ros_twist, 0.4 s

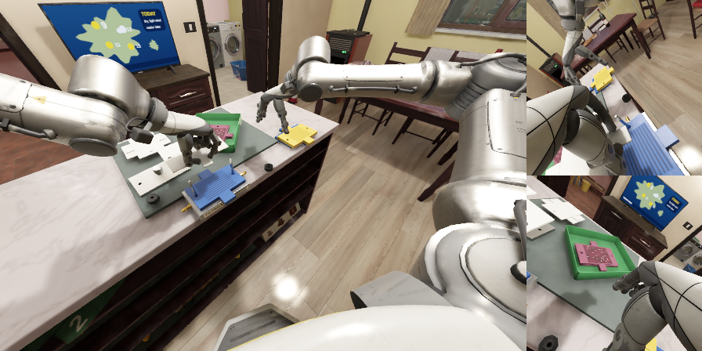R 647 -231 151, -1 3 -100, 90 43 0, 104, tips 8 -12 132, 25 109 136, 6 114 135, -11 115 130. L 521 8 157, 3 -1 -100, -40 91 -2, 10, tips 17 -33 123, 18 -69 124, 7 -49 68, -11 -46 60. Base. Head -19 46. Camera 131 -27 466, 66 -22 -72, -32 -95 0

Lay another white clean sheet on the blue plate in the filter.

right_twist: {linear: {x: 0.110, y: -0.206, z: -0.001}, angular: {x: -0.01, y: -0.03, z: 0.01}}
right_gripper: {position: 0.104}
right_thumb: {thumb_x: 0.000, thumb_y: 0.000, thumb_z: 0.000}
right_index: {index_x: 0.000, index_y: 0.000, index_z: 0.000}
right_middle: {middle_x: 0.000, middle_y: 0.000, middle_z: 0.000}
right_ring: {ring_x: 0.000, ring_y: 0.000, ring_z: 0.000}
left_twist: {linear: {x: -0.097, y: -0.074, z: -0.028}, angular: {x: 0.00, y: 0.00, z: 0.00}}
left_gripper: {position: 0.000}
left_thumb: {thumb_x: 0.000, thumb_y: 0.003, thumb_z: 0.001}
left_index: {index_x: 0.001, index_y: -0.002, index_z: 0.000}
left_middle: {middle_x: 0.000, middle_y: 0.000, middle_z: 0.000}
left_ring: {ring_x: 0.000, ring_y: 0.000, ring_z: 0.000}
cmd_vel: {linear: {x: 0.000, y: 0.000}, angular: {z: 0.000}}
head: {pan: 0.00, tilt: 0.00}
